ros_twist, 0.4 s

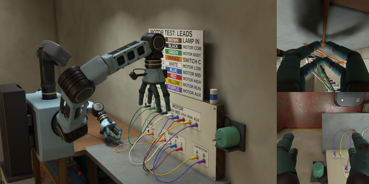R 321 -419 384, 0 0 -100, 0 100 0, 112, tips 19 -66 131, 19 66 131, -19 66 131, -19 -66 131. L 453 225 36, 18 -75 -64, 97 23 0, 7, tips 18 12 130, 19 -11 129, -19 -6 128, -19 7 127. Base. Camera -304 -1501 691, 45 87 -20, 88 -47 -3

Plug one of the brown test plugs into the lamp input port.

right_twist: {linear: {x: 0.000, y: 0.000, z: 0.000}, angular: {x: 0.00, y: 0.00, z: 0.00}}
right_gripper: {position: 0.112}
right_thumb: {thumb_x: 0.000, thumb_y: 0.000, thumb_z: 0.000}
right_index: {index_x: 0.000, index_y: 0.000, index_z: 0.000}
right_middle: {middle_x: 0.000, middle_y: 0.000, middle_z: 0.000}
right_ring: {ring_x: 0.000, ring_y: 0.000, ring_z: 0.000}
left_twist: {linear: {x: -0.008, y: 0.040, z: 0.054}, angular: {x: 0.00, y: 0.00, z: -0.02}}
left_gripper: {position: 0.000}
left_thumb: {thumb_x: -0.001, thumb_y: 0.004, thumb_z: 0.004}
left_index: {index_x: 0.000, index_y: -0.007, index_z: 0.002}
left_middle: {middle_x: 0.000, middle_y: -0.005, middle_z: 0.005}
left_ring: {ring_x: 0.000, ring_y: 0.007, ring_z: 0.004}
cmd_vel: {linear: {x: 0.000, y: 0.000}, angular: {z: 0.000}}
